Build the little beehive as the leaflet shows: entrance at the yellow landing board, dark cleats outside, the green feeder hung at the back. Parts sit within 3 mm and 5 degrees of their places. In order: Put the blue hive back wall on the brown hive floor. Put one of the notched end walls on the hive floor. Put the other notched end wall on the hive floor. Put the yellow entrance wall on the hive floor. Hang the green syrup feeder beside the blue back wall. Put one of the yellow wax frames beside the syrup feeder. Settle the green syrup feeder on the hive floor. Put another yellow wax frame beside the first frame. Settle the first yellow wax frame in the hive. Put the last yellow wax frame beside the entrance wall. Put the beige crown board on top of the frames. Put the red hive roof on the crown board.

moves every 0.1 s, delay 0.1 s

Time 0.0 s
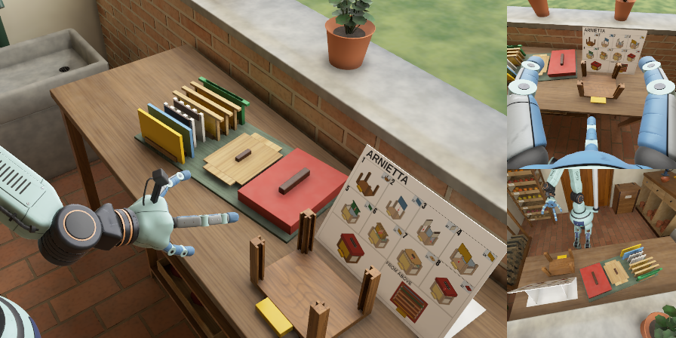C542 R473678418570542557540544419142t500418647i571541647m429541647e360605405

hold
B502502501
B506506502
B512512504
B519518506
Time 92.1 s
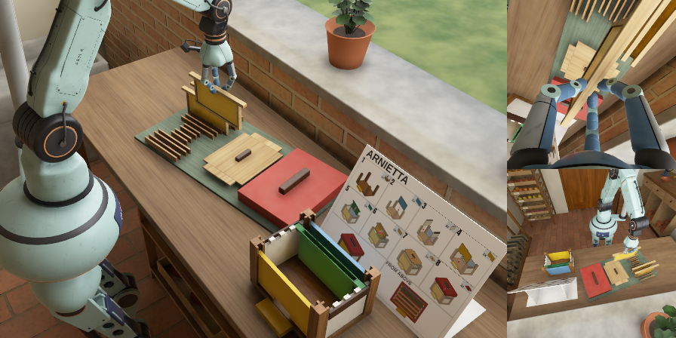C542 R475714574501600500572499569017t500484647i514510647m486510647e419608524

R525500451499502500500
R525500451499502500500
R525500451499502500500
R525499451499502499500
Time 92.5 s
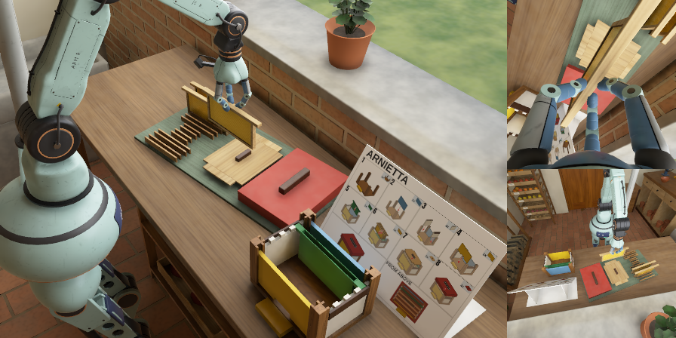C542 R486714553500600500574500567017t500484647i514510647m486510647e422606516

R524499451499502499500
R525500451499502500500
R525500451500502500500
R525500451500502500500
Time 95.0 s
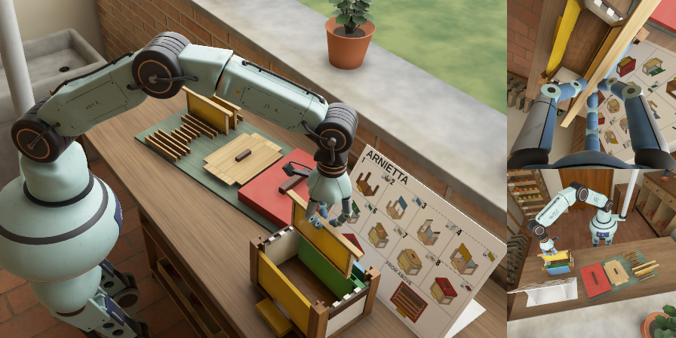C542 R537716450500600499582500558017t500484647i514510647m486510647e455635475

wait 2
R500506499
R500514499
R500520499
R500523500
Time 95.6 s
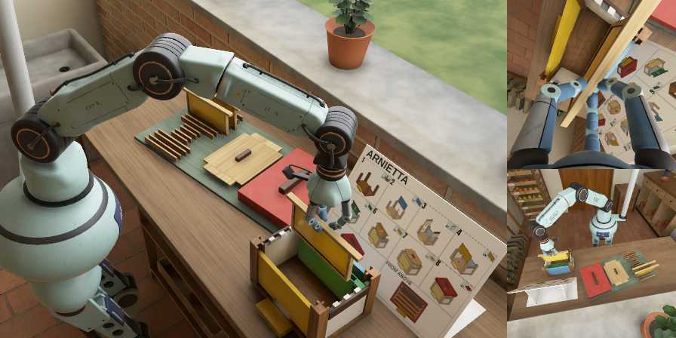C542 R537720450500600499582500558017t500484647i514510647m486510647e457636474

R500528500
R500533500500500501500
R500533499501500501500
R500532499
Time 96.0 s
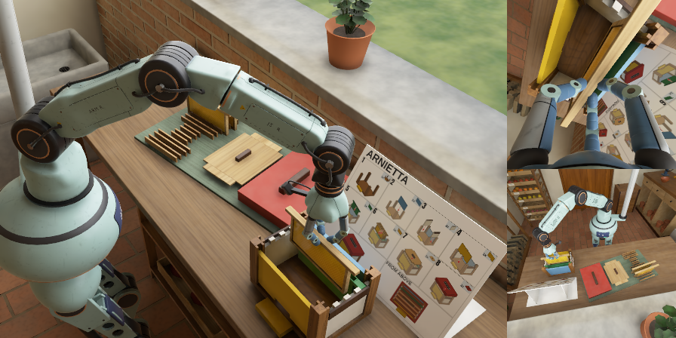C542 R537733450499600499581501558017t500484647i514510647m486510647e460642473

R500526499
R500519500
R500512501
R500508501
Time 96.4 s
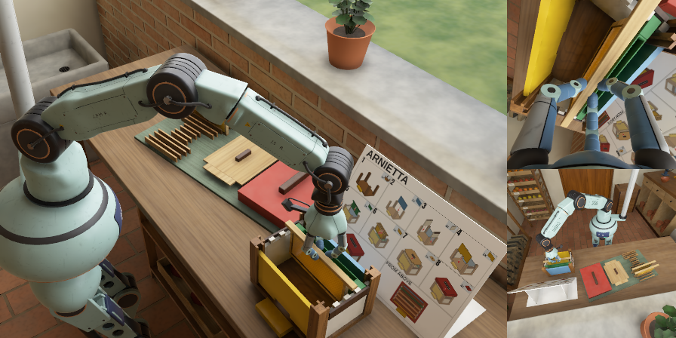C542 R537743449499600500581501558017t500484647i514510647m486510647e462646473

R500504500
hold
R500501500
hold
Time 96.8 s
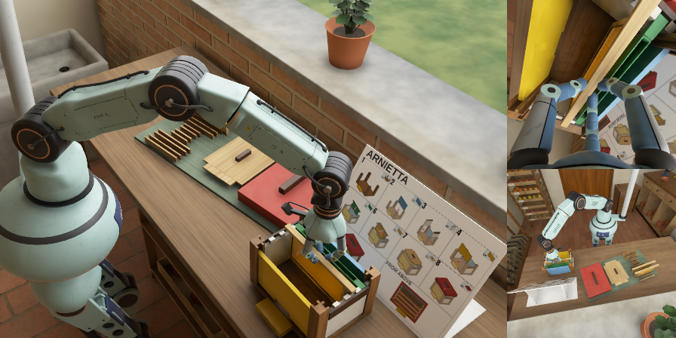C542 R537745449499600500581500558017t500484647i514510647m486510647e462647473

R500500500
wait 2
R500500500501500501500
hold
R500502501
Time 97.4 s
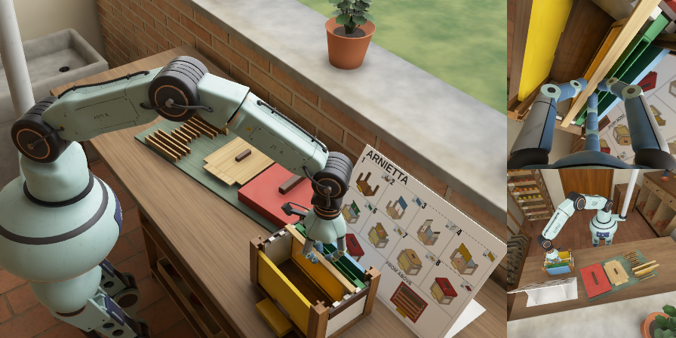C542 R537745449499600501581501558017t500484647i514510647m486510647e462647472

R500503501
R500504500
R500503499
R499503499
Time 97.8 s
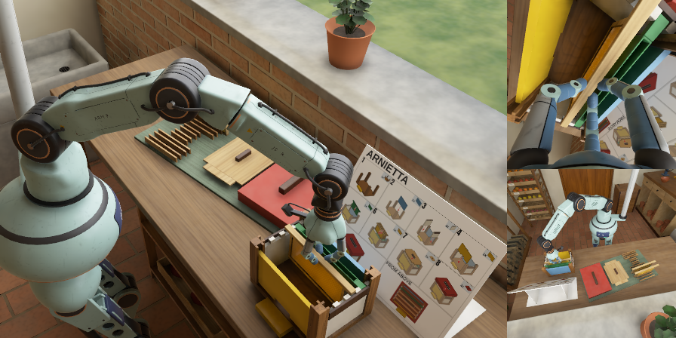C542 R537746450498600501581501558017t500484647i514510647m486510647e463648472

R499503500
R500504500500500499500
R500504501499500498500
R500503500498500499500
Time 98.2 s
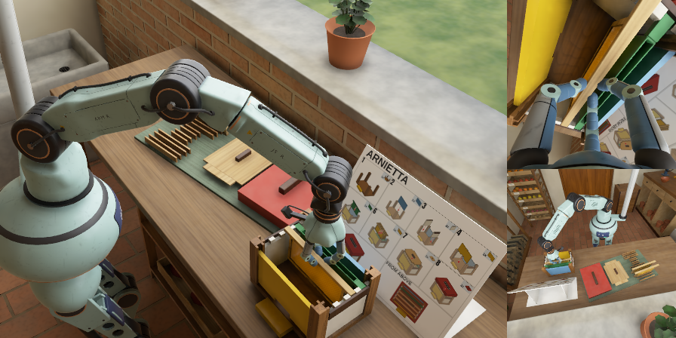C542 R537748449499600501581500558017t500484647i514510647m486510647e463648472

hold
hold
hold
Rt500491500i510506500m490506500
Rt500486499i509505498m491505498
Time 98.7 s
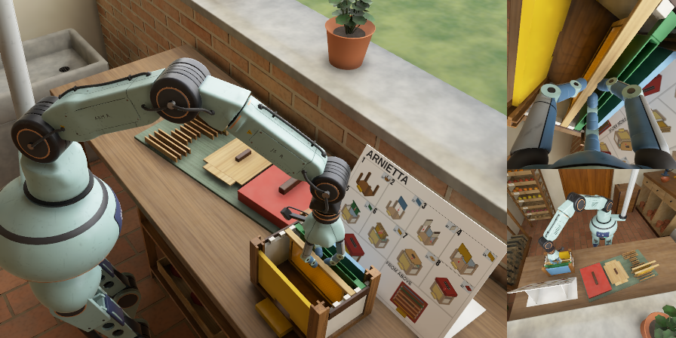C542 R537748449500600499581500558018t500483647i514510647m486510647e463648473

Rt500486498
Rt500492500i509505499m490506499
Rt500503501i507505502m491506501
R500500501t500507501i506505503m493506503
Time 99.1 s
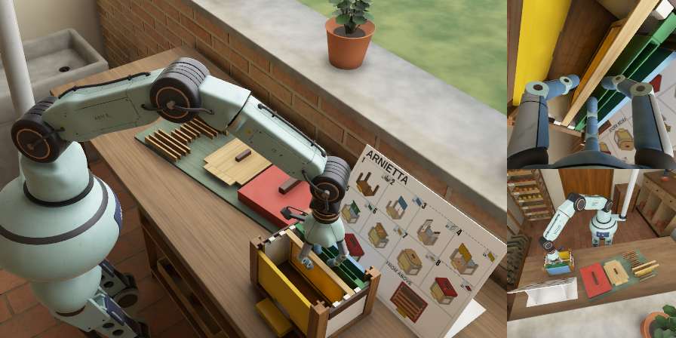C542 R537748449500600499581500558041t500470646i523515645m477515644e463648473

Rt500507501i500502504m500503504
Rt500504500i494500503m508499503
Ri490498502m511498502
Ri488497500m512498501
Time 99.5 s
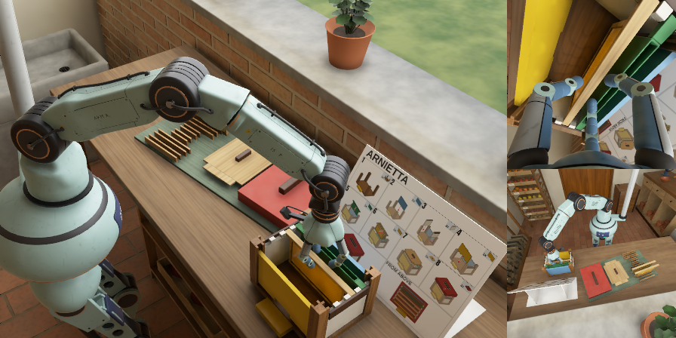C542 R537748449500600499581500558036t500477647i524515648m477515648e462647473

Ri489498498m511498499
hold
R500499500t500498499i506499498m494499498
R500494500i509500499m490500498
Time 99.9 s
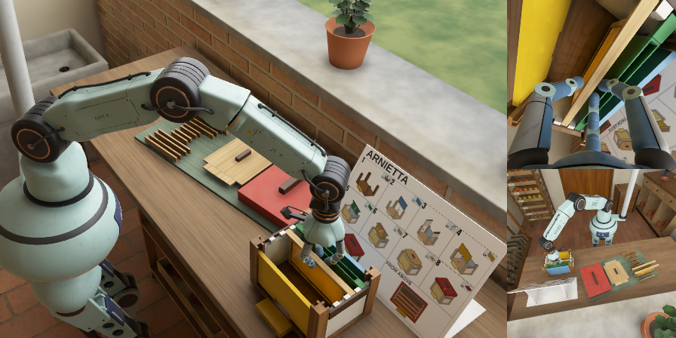C542 R537748450500600499581500558022t500478647i512513647m488513647e463647473

R500486500t500498500m491500500
R498475504m495501500
R495467512499500498500t500499500
R488470527498500494500
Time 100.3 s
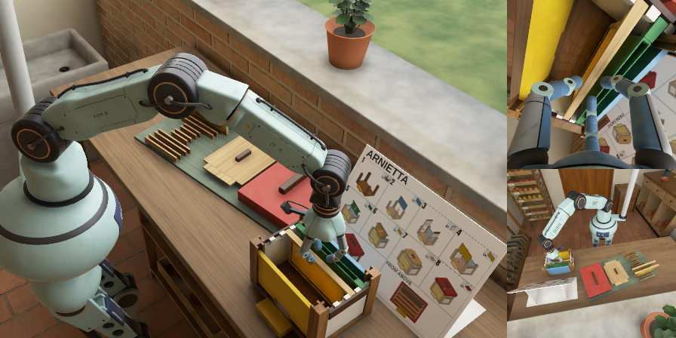C542 R537740451501600499581500558033t500475647i521513646m479512647e459641475

R481478540496500489500
R477487547496499485500
R476495548497498483500
R476498547499498482500
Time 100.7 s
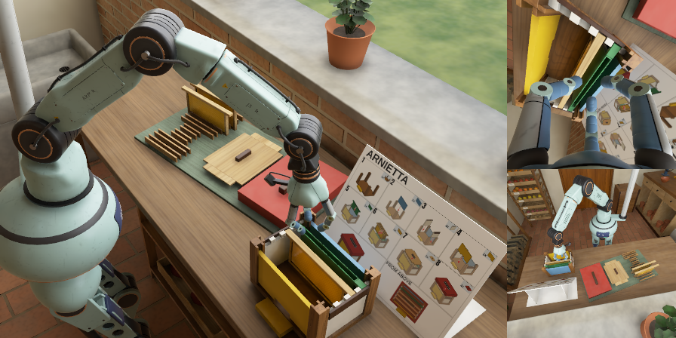C542 R529732468519598494580488559034t500475646i521513646m478513646e445620487

R476499546500498482500
R477499546502498481500
R478498545504497482500
R478498545505497482500
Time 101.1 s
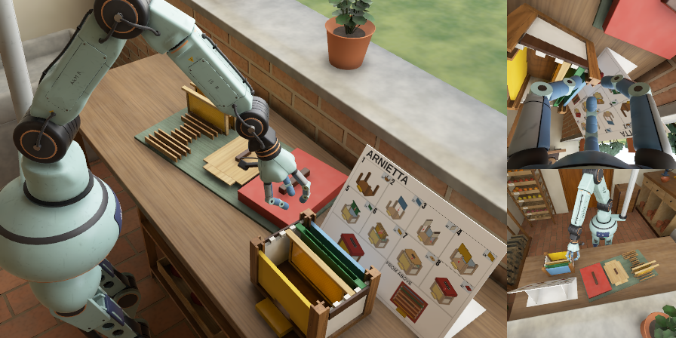C542 R520732489546589496571466561034t500475646i521513646m478513646e433610496

R479498546506496482500
R481498549508496482500
R483498547509495483500
R486498547509495484500
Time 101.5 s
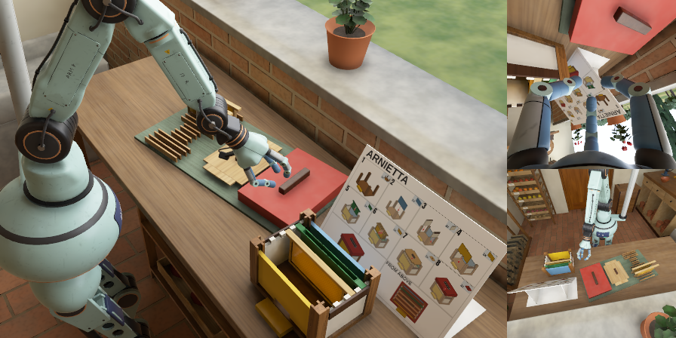C542 R512730508568573506556443560034t500475646i521513646m478513646e429608502

R489499549510494486500
R490499551511494490500
R489500552511493495500
R484500552509493500500
